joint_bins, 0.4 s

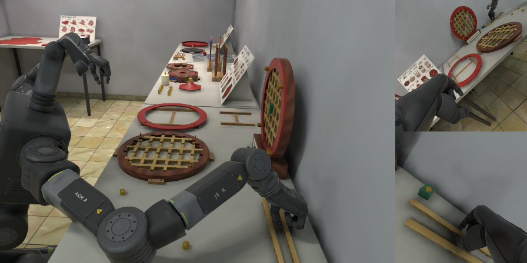R joints 100 70 -61 80 58 -75 37, 640 -547 16, 4 -3 -100, 87 -50 5, 1, tips 15 34 124, 16 57 126, 6 43 74, -10 41 65, -21 39 59. L joints 126 100 -64 99 122 -91 -30, 399 474 154, 13 -11 -99, -76 63 -17, 15, tips 15 -26 124, 15 -69 125, 6 -43 74, -10 -40 66, -22 -39 59. Torso joints 70. Base. Camera 152 -955 547, 43 80 -42, 89 -46 4

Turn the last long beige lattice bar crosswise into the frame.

131 127 129 127 128 125 126 0 128 131 127 129 126 127 128 128 125 128 128 126 129 129 126 128 128 128 128 128 128 128 41 128 128 128 128 128 128 128 128 128 128 128 128 128 128 128 128 128 128 128
